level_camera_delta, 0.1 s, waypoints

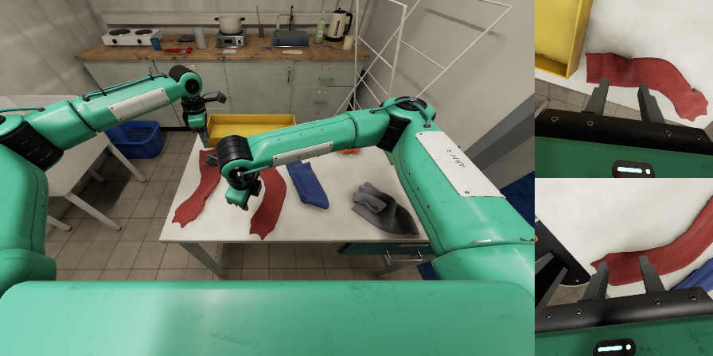R -58 469 285, 4 99 13, 33 -13 94, 44. L -229 438 527, 1 100 -1, 21 -1 -98, 42. Base. Head 0 52. Camera 1426, 0 79 62, 100 0 0

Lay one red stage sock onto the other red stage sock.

R433499501497500501500 L486512514500502501500 B500501500 E505500
